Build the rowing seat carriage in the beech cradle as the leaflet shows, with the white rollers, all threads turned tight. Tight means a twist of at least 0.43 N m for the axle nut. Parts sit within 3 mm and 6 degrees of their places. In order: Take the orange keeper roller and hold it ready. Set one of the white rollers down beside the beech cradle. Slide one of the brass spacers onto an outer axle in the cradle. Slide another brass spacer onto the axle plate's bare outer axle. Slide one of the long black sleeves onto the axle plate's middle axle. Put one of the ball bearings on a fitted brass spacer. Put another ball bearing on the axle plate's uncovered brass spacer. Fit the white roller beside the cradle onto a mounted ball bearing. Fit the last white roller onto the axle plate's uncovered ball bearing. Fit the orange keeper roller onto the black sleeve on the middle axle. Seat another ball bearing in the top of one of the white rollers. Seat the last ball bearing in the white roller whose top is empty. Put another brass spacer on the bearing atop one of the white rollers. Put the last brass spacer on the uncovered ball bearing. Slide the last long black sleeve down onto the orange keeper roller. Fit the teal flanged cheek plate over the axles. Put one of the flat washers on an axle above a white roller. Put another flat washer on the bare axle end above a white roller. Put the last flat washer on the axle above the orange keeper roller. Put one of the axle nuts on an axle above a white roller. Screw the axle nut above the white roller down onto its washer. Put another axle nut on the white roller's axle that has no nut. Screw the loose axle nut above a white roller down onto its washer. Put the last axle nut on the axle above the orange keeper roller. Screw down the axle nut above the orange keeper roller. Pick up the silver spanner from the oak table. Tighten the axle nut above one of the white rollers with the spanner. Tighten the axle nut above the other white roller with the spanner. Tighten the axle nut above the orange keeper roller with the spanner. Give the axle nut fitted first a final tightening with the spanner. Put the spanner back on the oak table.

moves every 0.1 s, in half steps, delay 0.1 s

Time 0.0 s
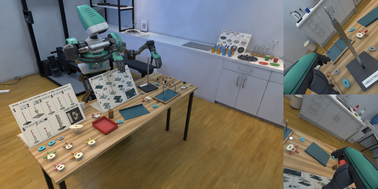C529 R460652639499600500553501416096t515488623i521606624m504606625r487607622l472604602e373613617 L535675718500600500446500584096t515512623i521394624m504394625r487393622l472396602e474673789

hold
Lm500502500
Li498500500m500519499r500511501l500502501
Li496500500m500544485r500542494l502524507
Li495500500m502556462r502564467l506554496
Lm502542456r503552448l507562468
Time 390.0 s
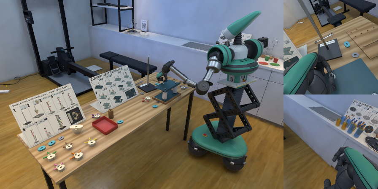C529 R722687821468594512536500593034t516513610i515580610m506544574r490540566l479539560e802625751 L554694666528595512576486436002t517467607i518443608m506456567r490459559l479459554e622673597

L500510498
L500510498
L500510500
L500508500
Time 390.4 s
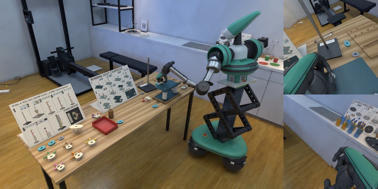C529 R722687821468594512535500593034t516513610i515580610m506544574r490540566l479539560e802625751 L554696665528595512576486436002t517467607i518443608m506456567r490459559l479459554e623674597

hold
hold
L500500500
hold
L502500500493506516500t500498499i500502499
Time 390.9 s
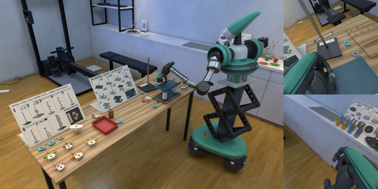C529 R722687821468594512535500593034t516513610i515580610m506544574r490540566l479539560e802625751 L554696665528595512576486436002t517467607i518443608m506456567r490459559l479459554e623674597

L504502500482518547500t500500501i500501500
L506502500484548555500t500499500i500501500
L504502500495586534500t499500500i500501500
L500504500500612510500i500501500
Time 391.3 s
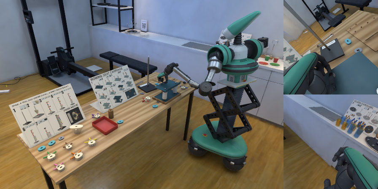C529 R722687821468594512536500593034t516513610i515580610m506544574r490540566l479539560e802625751 L554697665505600501567497426002t518466607i518442609m506456567r490459559l479459554e627674594

L498502502502622500500
L500500502502610498500t500506500i499495499
L500498502504584498500t500508501i499494499
L500498500502540498500t500508501i499494498
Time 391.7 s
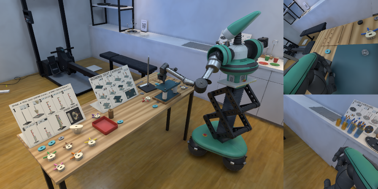C529 R722687821468594512535500593034t516513610i515580610m506544574r490540566l479539560e802625751 L553697666500600499495499400004t517468607i518441609m506456567r490459559l479459554e616666596

L500498500500492500500t500501500i499497500m500500502r500500502l500500502
L500500498500446500500t500497499i500499500m500501505l500501504
L500500496500408500500m500501505
L500500496498384500500i500501500m500500505r500500502l501502503
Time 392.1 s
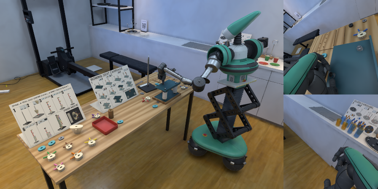C529 R722687821468594512535500593034t516513610i515580610m506544574r490540566l479539560e802625751 L553697666501600500502500400011t517472607i517435608m506456570r490459561l478460556e619668595

L502498496498376502500t500499500m500500503l501501502
L502498498500392502500t501496500i501505500r500501505l500501502
L500498500500420502500m500500501
Lt500496500i500505500l500500501
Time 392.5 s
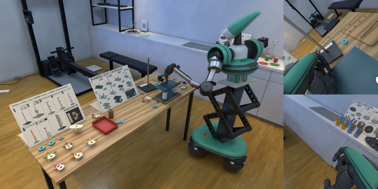C529 R722687821468594512536500593034t516513610i515580610m506544574r490540566l479539560e802625751 L554697665501600500572499431007t517469606i518438608m506457574r490459564l479461559e629673593

L500500502500508502500i500503500
L500500500500554500500t500502500i500501500
L500500500500592500500t501497497i501505497m500500499r500500499l500500499
L498500502500614498500t501489494i502512493m500500497r500500497l501500497
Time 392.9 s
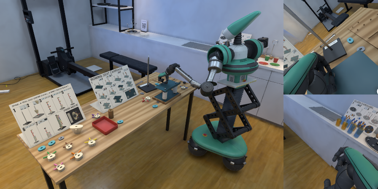C529 R722687821468594512535500593034t516513610i515580610m506544574r490540566l479539560e802625751 L553697665500600500568500427004t517467607i518440608m506457574r490460566l479461560e628672592

L500500504502624498500t502483491i504517489
L500498502504610500500t501487493i503514491
L500500502504582500500t500494497i501507495m500500501r500500501l500500501
Lt499502501i500498499m500500502r500500502
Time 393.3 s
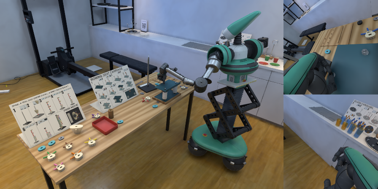C529 R722687821468594512535500593034t516513610i515580610m506544574r490540566l479539560e802625751 L553697666500600500488500401001t519465605i518441608m506457571r490460563l479461557e613663596

L500500500500492500500t499505502i499495500l500500502
L500500498498444500500t499506502i499494501m500500502r500500502
L500500496498406500500i499495501l500500501
L502498496498386502500t500501500i500498500
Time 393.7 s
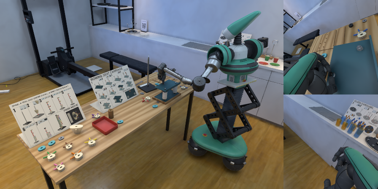C529 R722687821468594512535500593034t516513610i515580610m506544574r490540566l479539560e802625751 L553697665501600499502499400009t518470606i518436608m507457573r490460566l479461559e619667594

L502498498498378502500
L500498500500392502500t500495500i501505500
L500498500502418502500t500495500
Li500505500
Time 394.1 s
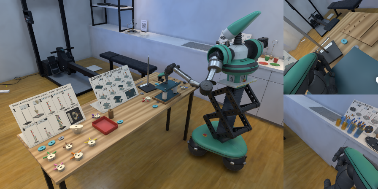C529 R722687821468594512536500593034t516513610i515580610m506544574r490540566l479539560e802625751 L553697665501600500572499431007t518469606i518438608m507457574r490460566l479461559e629671591

L500500500500508502500i500503500
L500502500498556500500t500502499i500501499
L498500502498592500500t500495496i501507496m500500498r500500498l500499499
L498500502502614498500t502488493i503513492m500500497r500500497l501500497
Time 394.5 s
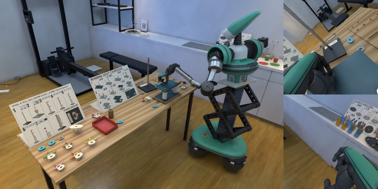C529 R722687821468594512535500593034t516513610i515580610m506544574r490540566l479539560e802625751 L554697665500600499568499427003t518467606i518441608m507457574r490460566l479461559e628670591

L500500502502624498500t502484491i504516490m500500497
L500498502504610500500t501492497i501508496m500500499r500500499l501500500
L502498502502582500500t501501500i498500500m500500502r500500502l500500502
L500498502502538500500t500502501i500499500
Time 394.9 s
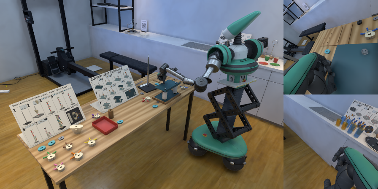C529 R722687821468594512535500593034t516513610i515580610m506544574r490540566l479539560e802625751 L553697665500600499494499400001t517466605i518442607m507457571r491460563l479461557e615663594

L500498500500492500500t500503500i499497500
L500500498500444500500t500503501
L502500496498406500500t500502500i499497500
L500500496498386500500i500497500m500500501
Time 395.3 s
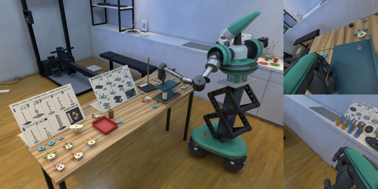C529 R722687821468594512535500593034t516513610i515580610m506544574r490540566l479539560e802625751 L553697666500600500503499400006t518469606i518439607m507457573r491460566l479461559e619665593

L500498496498378502500
L500498498500392502500t500495501i500504501
L500498500500418502500
L500500502500460502500
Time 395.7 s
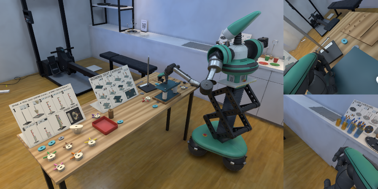C529 R722687821468594512536500593034t516513610i515580610m506544574r490540566l479539560e802625751 L553697665501600499567499426007t518469606i518437608m507457574r491460566l479461559e627669590

L500500502500508502500t500501499i500501499
L500500502500556500500t501494496i501506496m500500498r499500499l500500499
L498500502500594498500t502488493i503512492m500500497r500500497l500500497
L498500502502614498500t502486493i503513492m500500497l501500497
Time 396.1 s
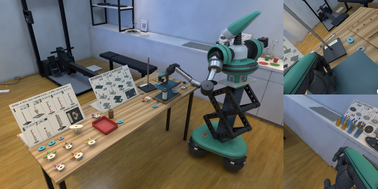C529 R722687821468594512535500593034t516513610i515580610m506544574r490540566l479539560e802625751 L554697665501600499568499427002t517466606i518441608m507457574r490460565l479461559e627669590

L500500502502622500500i502514493m500500497r500500497
L502498504502608500500t501494497i499508496m500500499r499500500
L502498502502582500500t501501500i496500499m500500502r500500502l499500501
Lt501502500i497498500m500500502r500500502
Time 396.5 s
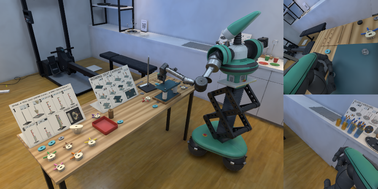C529 R722687821468594512536500593034t516513610i515580610m506544574r490540566l479539560e802625751 L553697666501600499488499401001t517465606i521442608m507457570r490460562l479461556e612661595

L500500498500492500500t501502501i499497500
L500502498500444500500t500503500i499497500l500500501
L500500498498406500500t500503500i499497500
L500498496498386502500t500501500i499497500m500500501
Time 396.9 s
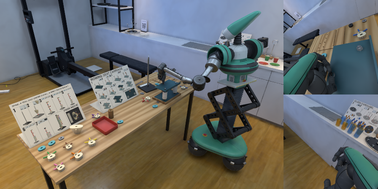C529 R722687821468594512535500593034t516513610i515580610m506544574r490540566l479539560e802625751 L553697665501600500502499400005t518468606i519439607m507457572r490460564l478461558e618664592

L502498496498378502500t500501500r500500501l501500501
L502498498500392502500t500495500i500504500m500500502r500500502l501500502
L500498500500418504500t500498499i500502499
Lt501492497i501507497m500500499r500500499l500499499
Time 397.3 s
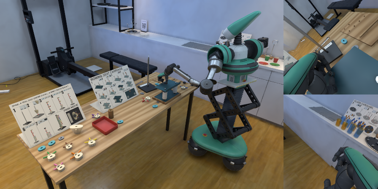C529 R722687821468594512536500593034t516513610i515580610m506544574r490540566l479539560e802625751 L554697665501600500572499431004t518467606i518439608m507457573r490460566l479461559e628668589

L498498502500508502500t500498500i500502500m500500501r500500501l500500501
L500500502500554500500t500498499i500503499m500500499r500500499l500500499
L498500502500592498500m500500499r500499499
L498502502500614498500t500496498i500504498m500500497r500500497l500500498
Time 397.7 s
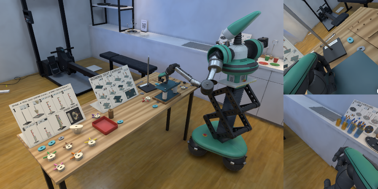C529 R722687821468594512535500593034t516513610i515580610m506544574r490540566l479539560e802625751 L554697665500600499562499422002t518466606i518441607m507457573r490460566l479461559e625665589

L498500502502624498500i501505498r500500497l500499498
L500500502504610500500t500498499i500502499m500500499r500500499l500500499
L500500502504582500500t499500500i500499500m500500502r500500502l500500501
Lt500501500r500500502
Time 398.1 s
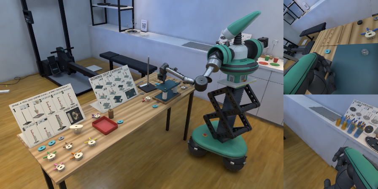C529 R722687821468594512536500593034t516513610i515580610m506544574r490540566l479539560e802625751 L553697666500600499495499400002t518466606i518442607m507457571r490460563l478460557e615661593

L500500500500492498500t500502501i500498500
L500500498498446498500t500503501i500497500
L500500496498408500500t500503501
L502500496498386502500t500502499
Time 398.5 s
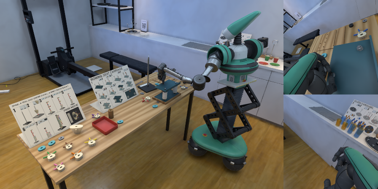C529 R722687821468594512535500593034t516513610i515580610m506544574r490540566l479539560e802625751 L553697665501600499502499400005t518468606i518439606m507457573r490460565l478461558e618662591

L502498496498378502500t500501500i499498501m500500501r500500501l501500501
L500496500500402502500
L500498500502448502500
hold
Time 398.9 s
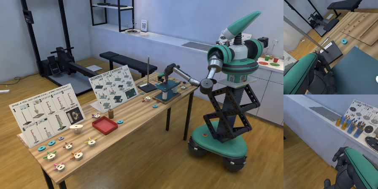C529 R722687821468594512536500593034t516513610i515580610m506544574r490540566l479539560e802625751 L553697665501600500569499427008t518470606i518437607m507457574r490460565l479461559e627666588

L500500500
hold
L500500500498490502500t500495500i501505500
L500500500498470502500
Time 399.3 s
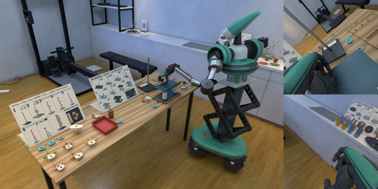C529 R722687821468594512535500593034t516513610i515580610m506544574r490540566l479539560e802625751 L553697665501600500570500429008t518470606i518436607m507457574r490460566l479461559e627666588

hold
L500500502500510500500t500501499i500501499m499500500
L500500502500556498500t501494496i501506496m499500498r500500499l500500499
L500500502500594498500t502487493i502512493m500500497r500500497l500500497
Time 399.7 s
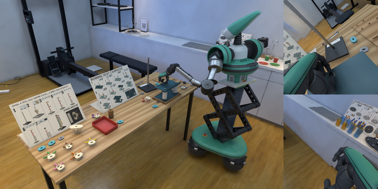C529 R722687821468594512535500593034t516513610i515580610m506544574r490540566l479539560e802625751 L553697665500600499573500432003t517467606i519441607m506457574r490460566l479461559e627666588

L500500502500614500500t502483490i503515490m500500497
L500500502502622500500t502484491i503515491m500500497r500500497
L500500504502608498500t501492496i501508496m500500499r500500499
L500498504502582498500t500501500i499500500m500500502r500500502l500500502
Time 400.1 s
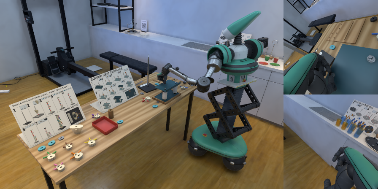C529 R722687821468594512536500593034t516513610i515580610m506544574r490540566l479539560e802625751 L553697665500600499503499400001t517465606i519441607m506457570r490460562l479461556e614660592

Lt500501500i499499500m500500502r500500502l500500502
L500500500500492500500t500502500i500497500
L500502498498446500500t500503500i500497500
L500500496498406502500t500503501
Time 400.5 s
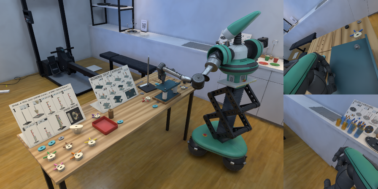C529 R722687821468594512535500593034t516513610i515580610m506544574r490540566l479539560e802625751 L553697666500600499486499401004t517467606i518440607m506457572r490460564l479461558e614660592

L500500496500386502500t500502500i499498500
L502498496500380502500i499498501m500500501r500500501
L500498498500394502500t500495500i500503501m500500503r500500502l500500501
L500498500500418504500
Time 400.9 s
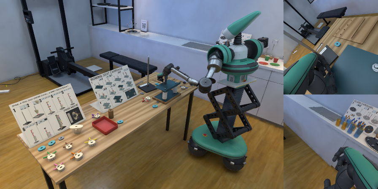C529 R722687821468594512536500593034t516513610i515580610m506544574r490540566l479539560e802625751 L554697665501600499559499420008t517470606i518437607m506457572r490460565l479461558e626664587

L500498500500456502500
L500500500500504502500t500500499i500501500
L498500500500550500500t501495496i501506496m500500498r500500498l501500499
L498502502498590498500t502488492i503513492m500500497r500500497l501500497
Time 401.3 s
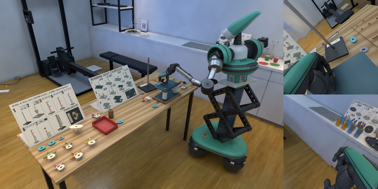C529 R722687821468594512535500593034t516513610i515580610m506544574r490540566l479539560e802625751 L554697665500600500573500432002t517466606i518441608m506457574r490460566l478461559e627665587

L498500502500614498500t502485492i503515491m500500497
L500500504502622498500t502486493i502514492m500500497r500500497
L502498504502610500500t501493496i498508495m500500499r500500499
L500498502502584500500t500499499i500501499m500500501r500500501l500500501
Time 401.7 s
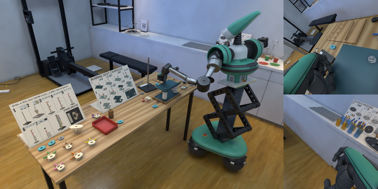C529 R722687821468594512535500593034t516513610i515580610m506544574r490540566l479539560e802625751 L553697665500600499505499400001t517466605i518442607m506457571r491460562l479461556e614659591

L500500502502544500500t500501499i502499499m500500502
L500500500500496500500t500502500i501498500
L500500500498450500500t500503501i501497500e533510479
L500500498498410500500t500503500
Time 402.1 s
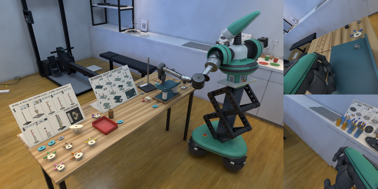C529 R722687821468594512535500593034t516513610i515580610m506544574r490540566l479539560e802625751 L553697666500600499485499401003t517467605i520440607m506457572r491460564l479461557e613658592

L502500496500388502500t500502500i500497500m500500501r500500501l500500501
L502500496500382502500
L500498498500392502500t500496501i498504501m500500502r499500502l500500502
L500498500500414504500i498504501
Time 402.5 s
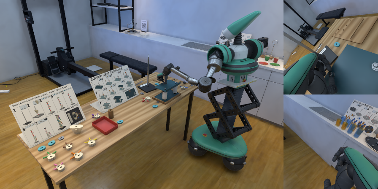C529 R722687821468594512536500593034t516513610i515580610m506544574r490540566l479539560e802625751 L554697665501600499549499413007t517469605i520437607m506457573r491460564l479461558e624661587

L500498500500450504500
L500498500500498502500t501500499i500501499
L500502500500544498500t501497498i501504498m500500498r500500498l500500499
L498502500498584498500t501498498i501503498r500499498l500500498
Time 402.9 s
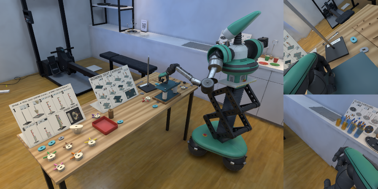C529 R722687821468594512535500593034t516513610i515580610m506544574r490540566l479539560e802625751 L554697665500600500574500433002t518466606i518441608m506457574r490460566l479461559e626662586

L498500502500608498500t500498499i500503499m500500497r500499498
L498500502502620500500t500497499i500504498r500499498l501500498
L500500504502614500500t500498499i500503499r500500499l500500499
L500500502502590500500t500499500i501501500m500500501r500501500l500500501
